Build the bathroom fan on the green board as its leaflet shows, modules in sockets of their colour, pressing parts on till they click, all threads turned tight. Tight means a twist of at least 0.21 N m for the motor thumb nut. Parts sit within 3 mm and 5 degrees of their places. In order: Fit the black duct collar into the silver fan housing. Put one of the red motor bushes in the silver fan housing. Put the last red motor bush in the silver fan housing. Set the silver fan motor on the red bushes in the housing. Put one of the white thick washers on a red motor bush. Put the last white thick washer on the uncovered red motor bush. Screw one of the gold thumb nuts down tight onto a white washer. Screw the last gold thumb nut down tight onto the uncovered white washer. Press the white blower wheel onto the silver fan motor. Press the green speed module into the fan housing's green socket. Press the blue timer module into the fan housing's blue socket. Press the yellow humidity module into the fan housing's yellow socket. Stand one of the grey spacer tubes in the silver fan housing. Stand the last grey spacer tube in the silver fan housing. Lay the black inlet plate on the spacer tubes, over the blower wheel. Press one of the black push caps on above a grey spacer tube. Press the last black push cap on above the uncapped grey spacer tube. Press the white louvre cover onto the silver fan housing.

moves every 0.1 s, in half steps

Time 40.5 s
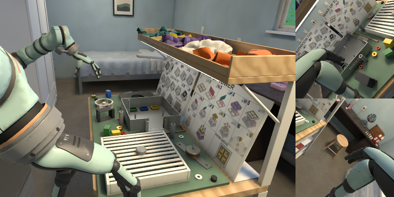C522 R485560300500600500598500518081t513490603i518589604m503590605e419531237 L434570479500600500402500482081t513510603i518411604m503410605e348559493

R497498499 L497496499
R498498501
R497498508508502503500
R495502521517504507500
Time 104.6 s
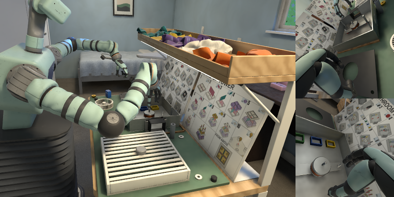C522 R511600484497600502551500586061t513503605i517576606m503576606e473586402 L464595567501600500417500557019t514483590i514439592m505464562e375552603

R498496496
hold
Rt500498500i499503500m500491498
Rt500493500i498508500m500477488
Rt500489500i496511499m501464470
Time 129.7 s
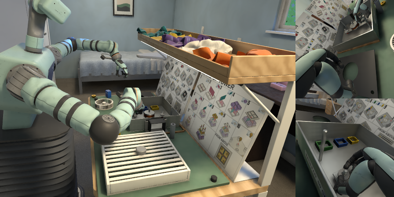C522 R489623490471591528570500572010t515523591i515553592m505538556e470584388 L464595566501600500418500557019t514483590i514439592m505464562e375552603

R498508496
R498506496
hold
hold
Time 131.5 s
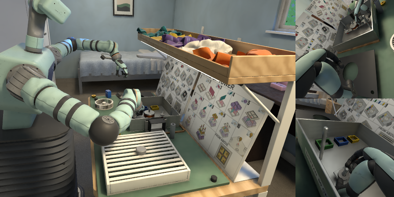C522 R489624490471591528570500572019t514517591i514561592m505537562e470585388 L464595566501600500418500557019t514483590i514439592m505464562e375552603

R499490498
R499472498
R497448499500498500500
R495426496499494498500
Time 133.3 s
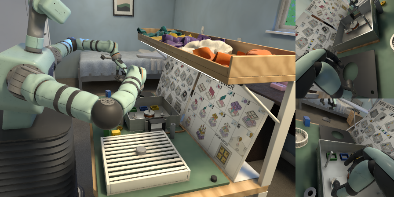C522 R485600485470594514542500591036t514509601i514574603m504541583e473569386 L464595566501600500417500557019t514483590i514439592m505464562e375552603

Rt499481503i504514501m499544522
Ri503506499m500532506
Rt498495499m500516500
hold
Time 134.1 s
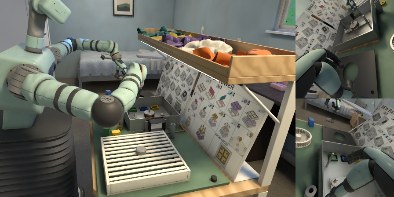C522 R485596483472595510534500594080t513491604i518582605m503586605e473566386 L464595566501600500418500557019t514483590i514439592m505464562e375552603

R478480466498446488500t500511501i500488500m500488500
R476490463499438485500t500509500i500489500m500488500
R475494461500436482500t500505499i500495500m500488500
R475500461501436484500t500503498i500495500m500495500
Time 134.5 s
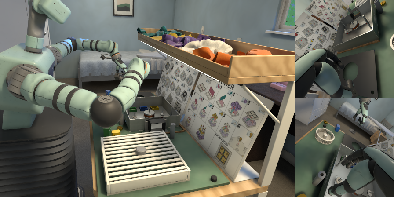C522 R480594475482598499491500600052t513505605i518568605m503570605e473566384 L464595566501600500417500557019t514483590i514439592m505464562e375552603

R473504460503436485500t500508499m500495500
R473514460506436486500t500502500i500497500m500499500
R474528459506438486500t500506500i500494499m500496499
R478556462507444487500i500499500m500498500
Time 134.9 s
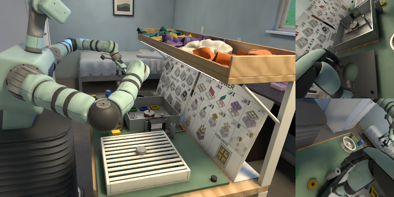C522 R475597467495600497446500584043t513509605i518564605m503566605e471570382 L463595566501600500418500557019t514483590i514439592m505464562e375552603

R482578469506454490500t500503500i500499500
R488574481504472495500t500507500i500498500m500498500
R494558492501488497500t500501500i500502500m501500500
R496530497m500501500
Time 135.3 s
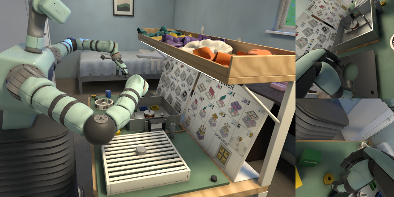C522 R473612463500600500429499570036t513514605i518562605m503564605e468580381 L464595566501600500417500557019t514483590i514439592m505464562e375552603

hold
R499498498500500500500
hold
hold
R499520498
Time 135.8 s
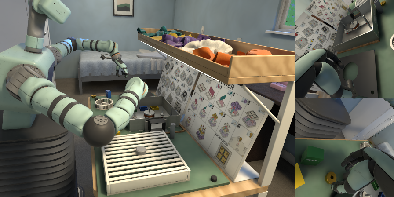C522 R473614463500600500428500570039t513513604i518565605m503565605e468581381 L464595566501600500418500557019t514483590i514439592m505464562e375552603

R499542498
R499546498
R496538497
R496520497500500500500
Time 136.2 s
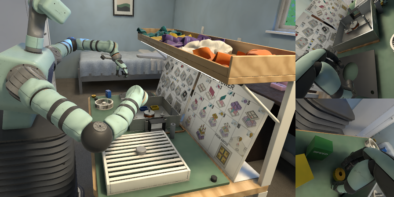C522 R473624463500600500428500570039t513513604i518565605m503565605e466586381 L464595566501600500417500557019t514483590i514439592m505464562e375552603

R499504498
hold
hold
Rt500503500i500497500m500497500
Rt500509500i500492500m500492500
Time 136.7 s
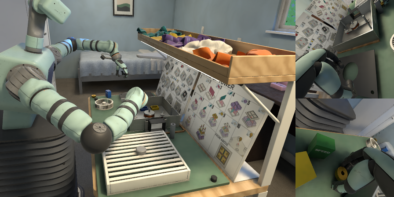C522 R473625463500600500428500570037t513514605i518563605m503564605e466587381 L464595566501600500417500557019t514483590i514439592m505464562e375552603

Rt500502500i500499500m500499500
Rt500506499i500497499m500498499
Rt500503500i500496500m500496500
Rt500504500i500496500
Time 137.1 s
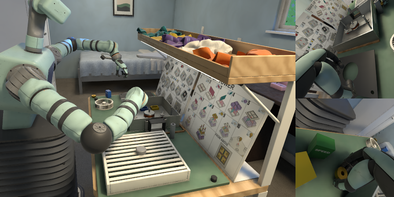C522 R473625463500600500428500570026t513521604i518559605m503559605e466587381 L464595566501600500418500557019t514483590i514439592m505464562e375552603

Rt500503500i500497500
Rt500501500i500499500m501500500
Rt500506498i500496499m500499499
Rt501511497i500493498m500497498
Rt501512497i500492498m500496499
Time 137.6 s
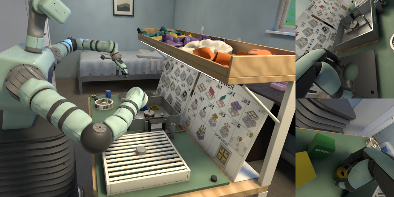C522 R473625463500600500428500570021t513523604i518557605m503557605e466587381 L464595566501600500418500557019t514483590i514439592m505464562e375552603

R497498499i499492498m500496499
Rt501511497m500496499
Ri499492498
hold
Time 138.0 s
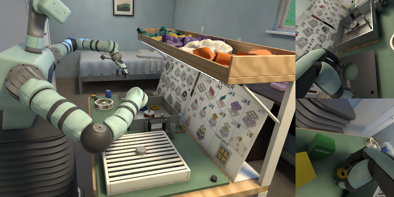C522 R473625463500600500428500570021t513523604i518557605m503557605e466587381 L463595566501600500418500557019t514483590i514439592m505464562e375552603

R499492498
R499468498e506492503
R500440500
R504412507
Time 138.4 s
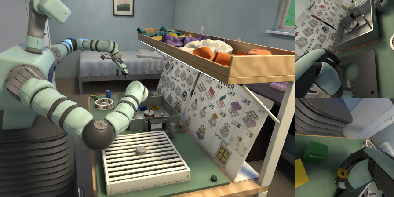C522 R473616463500600500428500570021t513523604i518557605m503557605e467584381 L464595566501600500417500557019t514483590i514439592m505464562e375552603

R510394520
R520398539
R533414559t500509498i500493499
R546454580t500508498i500494499m501497499
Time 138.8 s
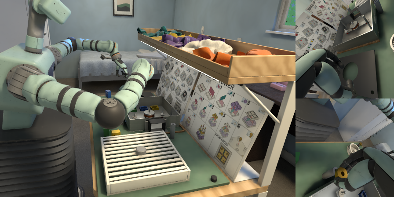C522 R479596473500600500428500570021t513523604i518557605m503557605e474571390 L463595566501600500417500556019t514483590i514439592m505464562e375552603

R551496589t500509498i500493498
R542542577t501511497i499492498m500496499
R531574556t501512497m500496499
R517576529
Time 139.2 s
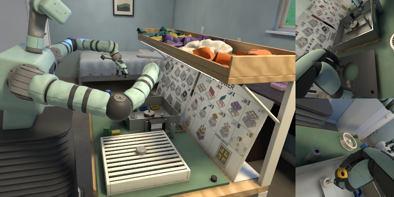C522 R488607489499600499428500569021t513523604i517556605m503557605e478574409 L464595567500600500418500557019t514483590i514439592m505464562e375552603

R505562509
R499536498
hold
hold
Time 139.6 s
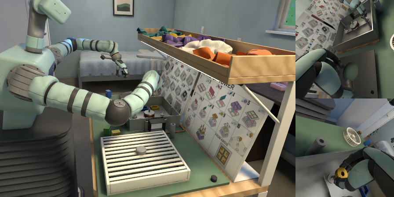C522 R489614489500600500428500570021t513523604i517556605m503557605e476579410 L463595566501600500417500557019t514483590i514439592m505464562e375552603

hold
R499498498
R499498498
R499502498
R499506498
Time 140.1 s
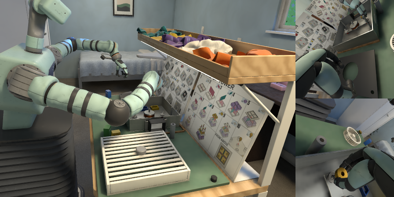C522 R489614489500600500428500570021t513523604i517556605m503557605e476580410 L463595567501600500417500557019t514483590i514439592m505464562e375552603

R497506499
R496506497
R498508496
R499508498
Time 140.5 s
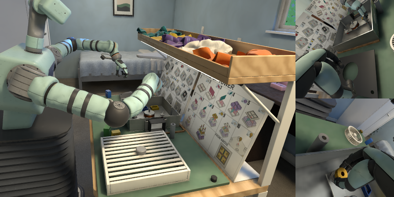C522 R489617489500600500428500570021t513523604i517556605m503557605e476581410 L464595566501600500417500557019t514483590i514439592m505464562e375552603

R499508498
R499508498
R499504498
hold
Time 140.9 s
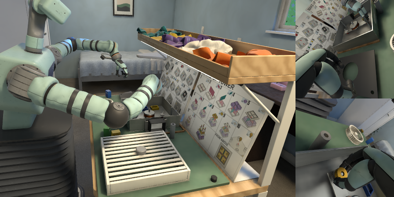C522 R489618489500600500428500570021t513523604i517556605m503556605e476582411 L463595566501600500418500557019t514483590i514439592m505464562e375552603

hold
R499500498500520500500
R499498498500542500500
R498498496500570500500
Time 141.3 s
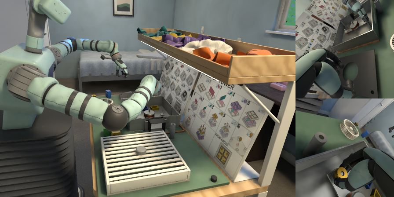C522 R489618489500600499445500584021t512523604i517556605m503556605e475583407 L464595566501600500418500557019t514483590i514439592m505464562e375552603

R498498496500596500500
R499498498502606499500e487506444
R499498498502608499500
R497498499502608499500e493502483
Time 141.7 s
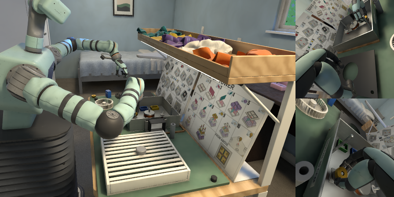C522 R489618489500600499512501599020t512523604i518557605m503556605e473583395 L463595566501600500417500556019t514483590i514439592m505464562e375552603

R497498499502606499500
R497498499502608499500
R497498499500608500500
R499498498499608498500t504511497i500491497
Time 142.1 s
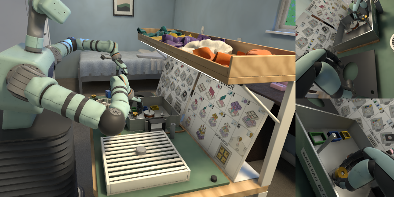C522 R489618490499600500586501552020t512524604i518557605m503556605e474584401 L464595567500600500417500557019t514483590i514439592m505464562e375552603

R499498498499608498500
R497498499499608498500
R498498501497600499500e516440591
R500496500496562497500
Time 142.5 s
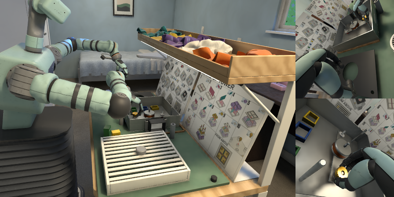C522 R489618490500600501598500480020t512524604i518557605m503556605e477577419 L464595566501600500418500557019t514483590i514439592m505464562e375552603

hold
hold
R499496498500500500500
Rt503507499i499494499m500499500
Rt502505499i499496499
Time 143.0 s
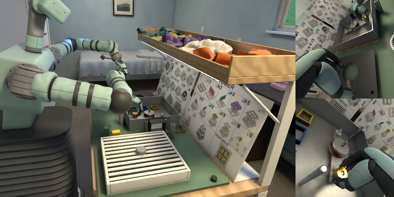C522 R489618490500600500597500476021t512523604i518557605m503556605e477573421 L463595566501600500418500557019t514483590i514439592m505464562e375552603

R499496498500494500500t501502500i500498500
R498496496500482500500t500500499i501500500m500500499
R496498497500448500500t500499500i500501500m500501500
R496498497501412502500t500499500i500502500m500502500
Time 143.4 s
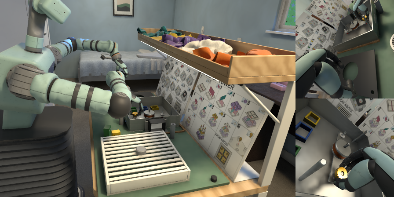C522 R489618490500600500600500495023t512522604i519558605m503557605e476579417 L464595567501600500418500557019t514483590i514439592m505464562e375552603

R497498495500396500500t500498500i500502500m500503500
R497498495502392499500t500497500i500503500m500503500
R498496496502390499500i500502500
R501496497502390499500t500497500m500502500
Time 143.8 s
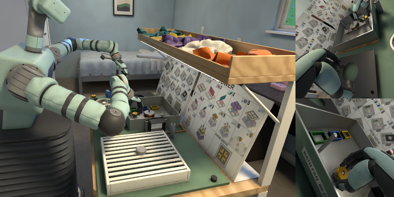C522 R488618489500600499573501568029t512519604i518561605m503560605e473584400 L463595566501600500417500556019t514483590i514439592m505464562e375551603

R501496497503392501500i500501500
R501496497501392502500m500501500
R501496497501392502500t500499500e505502513
R501496497504394503500
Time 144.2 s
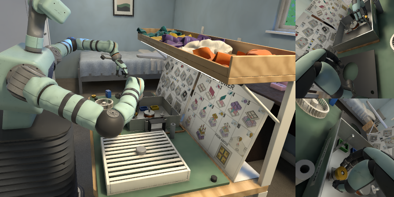C522 R489618489501600498500502600032t512517604i518562605m503562605e473583396 L463595566501600500417500556019t514483590i514439592m505464562e375552603

R499498498502392504500
R500496500501392502500
R498496501501392502500i499500500
R497494499500400500500
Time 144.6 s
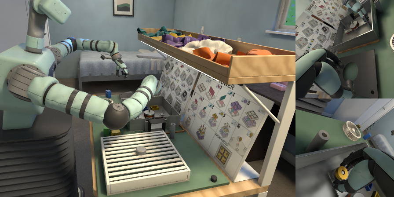C522 R489619489500600500428500569032t512517604i518562605m503562605e476581410 L464595566501600500418500557019t514483590i514439592m505464562e375552603

R497494499500436500500
hold
Rt501499500
hold
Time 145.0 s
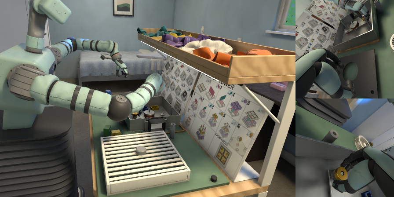C522 R489618489500600501411500546032t512517604i517562605m503562605e477579417 L463595567501600500418500557019t514483590i514439592m505464562e375552603

hold
hold
R499498498t500505500i500494500m500495500
R499498498500502500500t500510500i500489500m500489500
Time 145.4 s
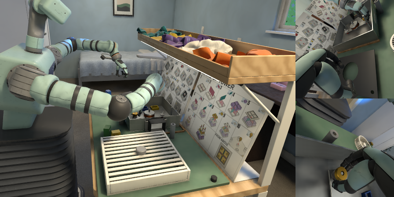C522 R489618489500600500411500546031t513517604i517561605m503561605e477579417 L463595567501600500417500556019t514483590i514439592m505464562e375552603

R498498496500508500500t500511500i500492500
R498498496500516500500t500503501i500500499m501495500
R500498496500538500500t500502499i500496499m501500499
R498498496500564500500t501507498i500492498m501497498
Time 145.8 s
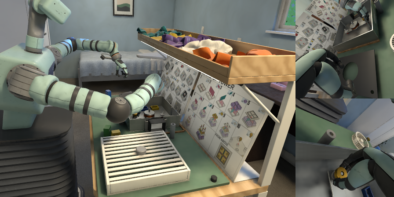C522 R489618489500600500416500555023t513521605i518557606m503555606e476580414 L463595567501600500417500557019t514483590i514439592m505464562e375552603

R500498496500588500500t501512496i500489497m500495497
R500498496500604500500
R498498496502610499500e486508433
R499498498502612499500t502511497
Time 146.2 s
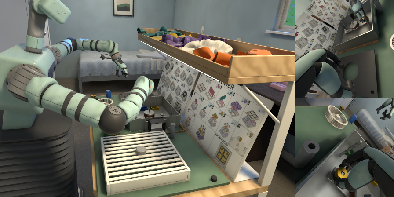C522 R489619489500600499480501598020t512523604i519555605m503556605e474582398 L463595567501600500417500556019t514483590i514439592m505464562e375552603

R499498498502612499500e493498470
R498498496502612499500
R498498496502612499500
R497496499502612499500
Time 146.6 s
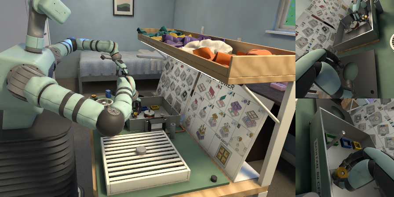C522 R489619489499600499560501580020t513523604i519556605m503556605e474581397 L463595567500600500417500556019t514483590i514439592m505464562e375552603

R497496499502612499500
R497496499501612497500
R497496499499612498500
R497496499499604498500
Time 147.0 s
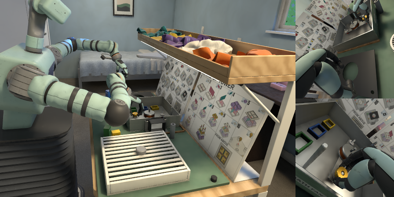C522 R489619490499600501600501508020t514523604i519556605m503556605e477579413 L464595567500600500418500557019t514483590i514439592m505464562e375552603

R499496498498566496500
hold
hold
Rt501509498i499492498m500496499
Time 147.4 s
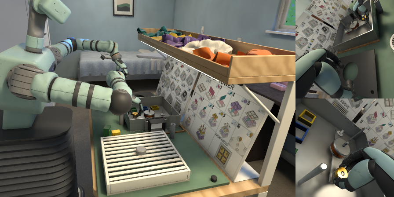C522 R489619490500600500598500480020t513523604i518555605m503555605e478574420 L463595566501600500418500557019t514483590i514439592m505464562e375552603

Rt501505499i499495499m500497500
R497496499500494500500t500502500i500498500m500499500
R496494497500482500500t500500499i500501500m500501500
R496496497500448500500t500499500i500501500
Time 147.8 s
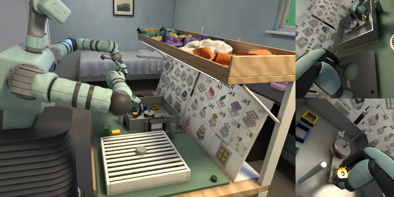C522 R489618490500600500599500486022t513521604i518556606m503556605e477575419 L464595567501600500418500557019t514483590i514439592m505464562e375552603

R496498497501414502500t500498500i500502500m500502500
R497498495500398500500t500498500m500503499
R499496494502394499500t500496500i500503499m500504499
R498496496502392499500t500497500i500503499
